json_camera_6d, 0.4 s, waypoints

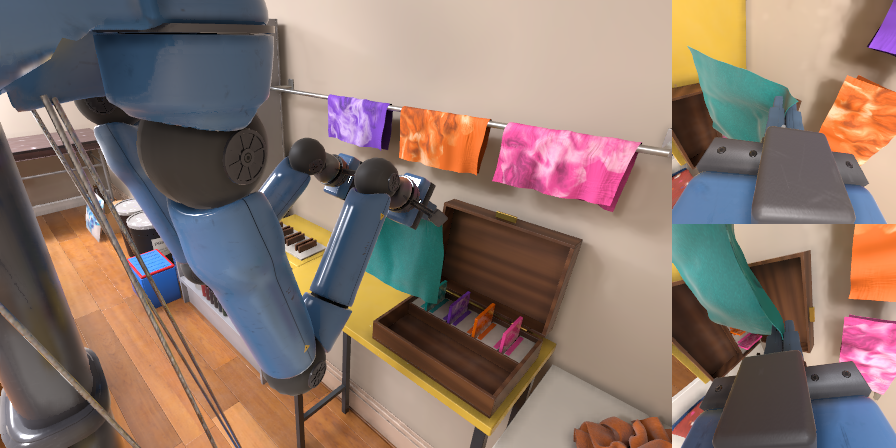R 204 -21 825, 61 24 76, 40 -91 -3, 6. L 78 -81 946, 61 24 76, 40 -91 -3, 6. Base. Camera 693, 1 -90 -44
{"right": {"position": [0.204, -0.021, 0.825], "rotation": [-0.687, -0.324, 0.651, 0.403, -0.915, -0.031], "gripper": 0.006}, "left": {"position": [0.078, -0.081, 0.946], "rotation": [-0.687, -0.323, 0.651, 0.403, -0.915, -0.029], "gripper": 0.006}, "base": [0.000, 0.000, 0.000]}

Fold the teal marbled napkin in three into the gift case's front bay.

{"right": {"position": [0.261, 0.019, 0.787], "rotation": [-0.684, -0.326, 0.652, 0.506, -0.856, 0.103], "gripper": 0.000}, "left": {"position": [0.136, -0.040, 0.908], "rotation": [-0.685, -0.325, 0.652, 0.503, -0.858, 0.100], "gripper": 0.000}, "base": [0.000, 0.000, 0.000]}
